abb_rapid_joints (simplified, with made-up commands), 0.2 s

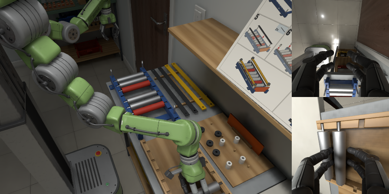R joints 40 20 5 69 134 95 23, 437 -598 35, 0 -39 -92, 1 92 -39, 35, tips 18 -25 146, 18 26 146, -18 26 147, -18 -26 146. L joints 32 -5 52 69 67 -156 -145, 442 420 170, 0 0 -100, 100 0 0, 33, tips 18 25 147, 18 -25 147, -18 -25 147, -18 25 147. Torso joints 813. Base. Camera 190 -835 799, 25 69 -68, 92 -39 -5
T_ROB_R: MoveAbsJ [40.3,19.6,5.5,68.8,133.8,94.7,22.7], v10, fine, tool0;
T_ROB_R: g_MoveTo 35.2;
T_ROB_R: Set_thumb [18.3,-25.5,146.4];
T_ROB_R: Set_index [18.4,25.7,146.4];
T_ROB_R: Set_middle [-18.4,25.8,146.7];
T_ROB_R: Set_ring [-18.4,-25.5,146.5];
T_ROB_L: MoveAbsJ [31.7,-4.8,51.5,69.2,66.8,-155.8,-144.9], v10, fine, tool0;
T_ROB_L: g_MoveTo 33.0;
T_ROB_L: Set_thumb [18.4,24.5,146.5];
T_ROB_L: Set_index [18.4,-24.5,146.9];
T_ROB_L: Set_middle [-18.4,-24.5,146.9];
T_ROB_L: Set_ring [-18.4,24.5,146.9];
Set_torso [812.6];
Set_base [0.0,0.0,0.0];

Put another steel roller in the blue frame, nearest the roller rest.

T_ROB_R: g_MoveTo 23.7;
T_ROB_R: Set_thumb [18.3,-20.5,146.4];
T_ROB_R: Set_index [18.4,19.1,146.4];
T_ROB_R: Set_middle [-18.4,20.6,146.7];
T_ROB_R: Set_ring [-18.4,-20.6,146.4];
T_ROB_L: g_MoveTo 33.1;
T_ROB_L: Set_index [18.4,-24.2,146.9];
T_ROB_L: Set_middle [-18.4,-24.2,146.9];
T_ROB_L: Set_ring [-18.4,24.2,146.9];
